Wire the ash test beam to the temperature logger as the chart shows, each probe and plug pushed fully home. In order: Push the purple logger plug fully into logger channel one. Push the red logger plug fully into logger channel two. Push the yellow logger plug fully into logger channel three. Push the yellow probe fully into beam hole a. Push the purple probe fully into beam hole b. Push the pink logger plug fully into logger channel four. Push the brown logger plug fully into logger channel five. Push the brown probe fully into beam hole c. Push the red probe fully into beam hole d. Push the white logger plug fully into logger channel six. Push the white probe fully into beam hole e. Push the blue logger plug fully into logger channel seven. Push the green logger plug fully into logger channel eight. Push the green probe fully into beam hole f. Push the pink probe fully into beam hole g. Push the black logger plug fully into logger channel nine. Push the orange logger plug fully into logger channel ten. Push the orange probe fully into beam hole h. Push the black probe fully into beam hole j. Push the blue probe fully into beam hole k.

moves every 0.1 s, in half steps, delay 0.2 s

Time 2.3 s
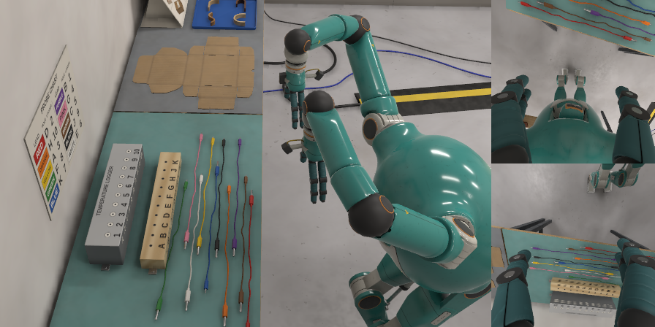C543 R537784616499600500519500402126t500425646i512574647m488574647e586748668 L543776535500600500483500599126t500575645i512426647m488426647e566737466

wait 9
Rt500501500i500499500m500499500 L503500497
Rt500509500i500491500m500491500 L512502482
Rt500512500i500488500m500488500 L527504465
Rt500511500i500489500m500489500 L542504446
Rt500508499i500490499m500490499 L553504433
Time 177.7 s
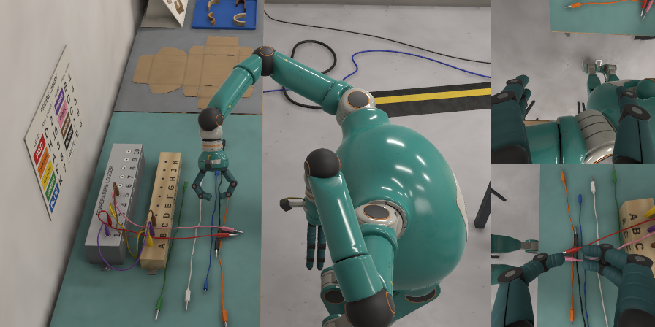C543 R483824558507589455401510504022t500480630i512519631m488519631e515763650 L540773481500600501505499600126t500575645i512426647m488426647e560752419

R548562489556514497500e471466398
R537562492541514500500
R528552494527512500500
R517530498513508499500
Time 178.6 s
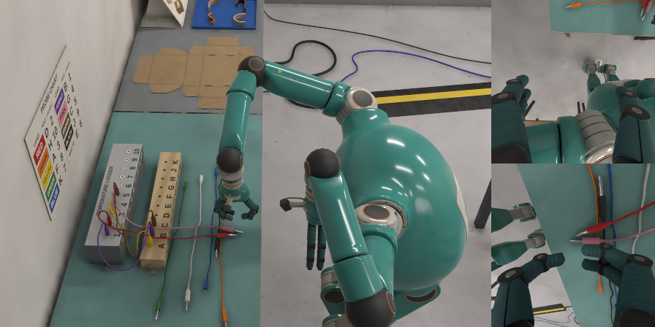C543 R495841557509600499402509520022t500480630i512519631m488519631e507757626 L540773481500600501505499600126t500575645i512426647m488426647e560752419

R504548501500498500500
R505562503
R503562503
R503550505e495522497
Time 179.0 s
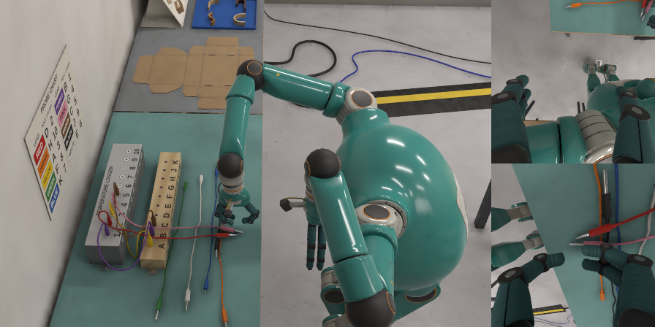C543 R496849557509600499402509519022t500480630i512519631m488519631e506762625 L540773481500600501505499600126t500575645i512426647m488426647e560752419

R502532509
R505514522
R507506539
R509502549
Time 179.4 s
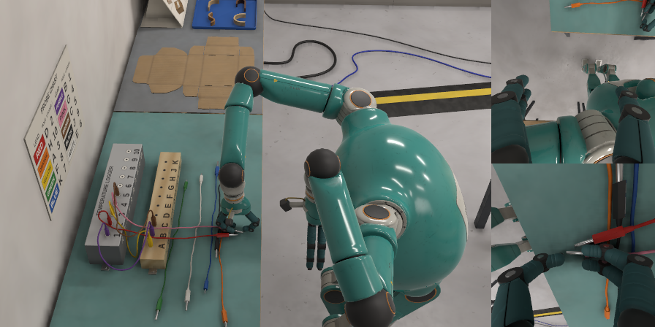C543 R497857559509600499402509519022t500480630i512519631m488519631e505766626 L540773480500600501505499600126t500575645i512426647m488426647e560752419

R510500552
R506496536
R502492517
R499484504
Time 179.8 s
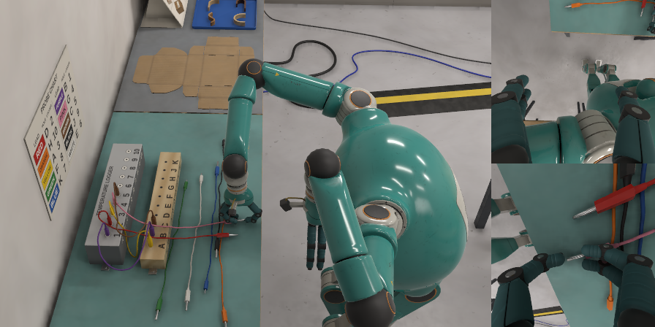C543 R498857569508600498402508519022t500480630i512519631m488519631e508764635 L540773481500600501505499600126t500575645i512426647m488426647e560752419

R499480498
R499476498500502500500
R499472498500506502500
R492468490501518504500e504472491
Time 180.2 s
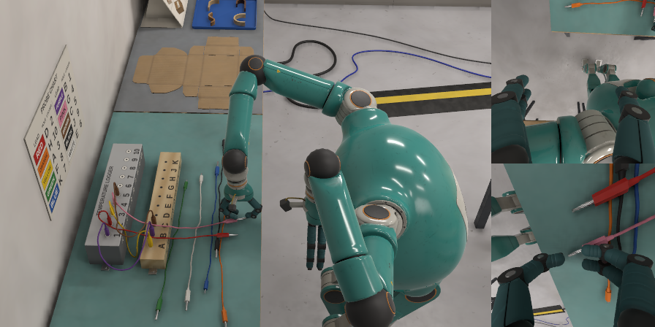C543 R498853569508600499402509520022t500480630i512519631m488519631e509762636 L540773480500600501505499600126t500575645i512426647m488426647e560752419

R486468482504532507500
R478474474506544510500
R471482468504554509500
R467488465502562509500
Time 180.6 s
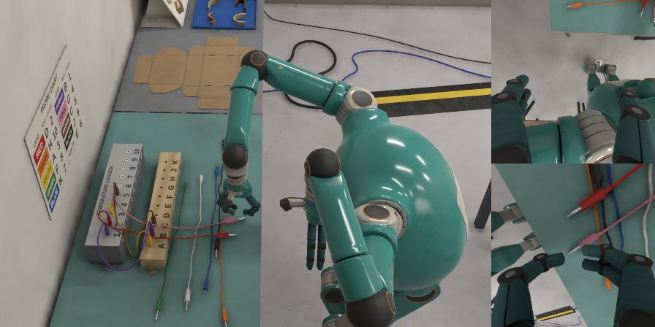C543 R495846566503600500409503541022t500480630i512519631m488519631e509757632 L540773481500600501505499600126t500575645i512426647m488426647e560752419

R467492465500564508500
R467494465501566506500e495488460
R469494466499566504500e495492460
R471496468498562500500e495498462
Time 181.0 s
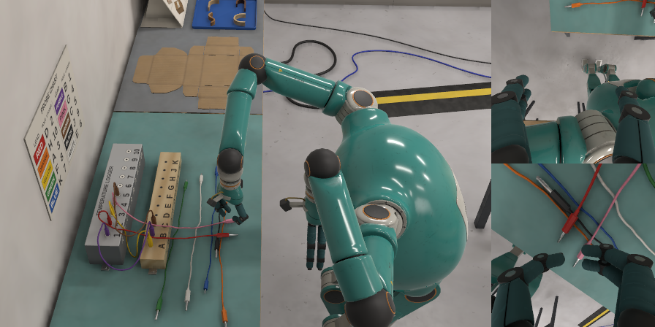C543 R488844559498600501438498579022t500480630i512519631m488519631e507755624 L540773481500600501505499600126t500575645i512426647m488426647e560752419

R474498473499556498500
R480500481499546498500
R487502487499534498500
R494502492499518498500
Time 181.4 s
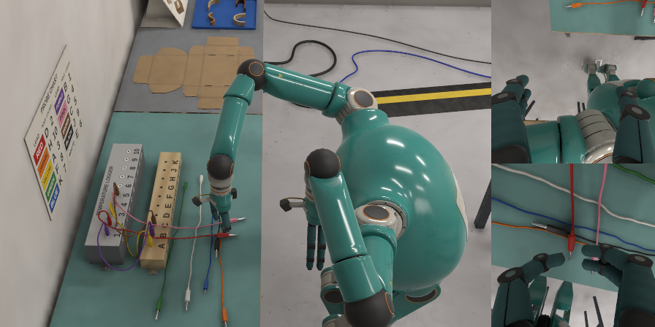C543 R482844553499600500476500597022t500480630i512519631m488519631e506755617 L540773480500600501505499600126t500575645i512426647m488426647e560752419

hold
hold
hold
hold
R505522503499498514500
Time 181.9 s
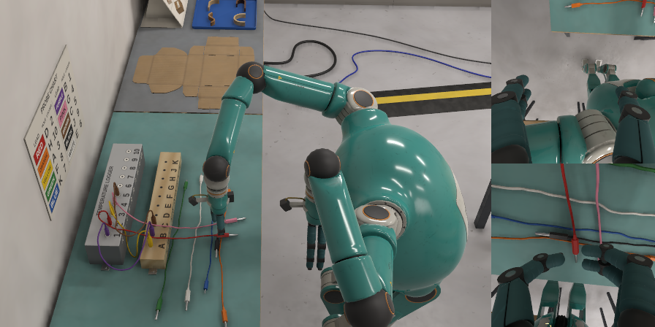C543 R481844552500600500484500599022t500480630i512519631m488519631e506756616 L540773481500600501505499600126t500575645i512426647m488426647e560752419

R509544504496498524500
R509554504496498524500
R505554503496498517500
R502544500498498510500
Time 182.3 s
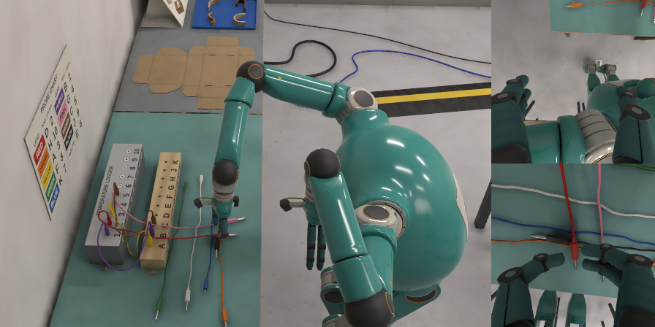C543 R482851552487599498483500598022t500480630i512519631m488519631e506755616 L540773481500600501505499600126t500575645i512426647m488426647e560752419

R498528500
R498512500
hold
hold
